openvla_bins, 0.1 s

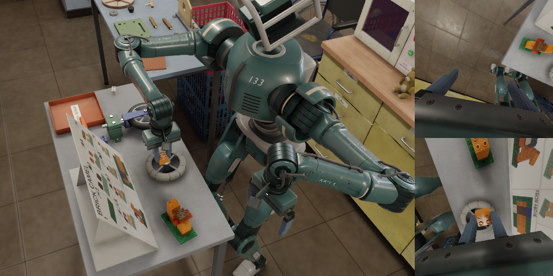R -148 60 1311, -5 70 71, -89 29 -35, 30. L 152 194 1015, -5 70 71, -57 -60 55, 110. Base. Camera 1129, 5 -70 -71

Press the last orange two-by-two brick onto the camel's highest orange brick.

133 143 117 128 123 125 46 128 128 128 128 128 128 255 128 128 128
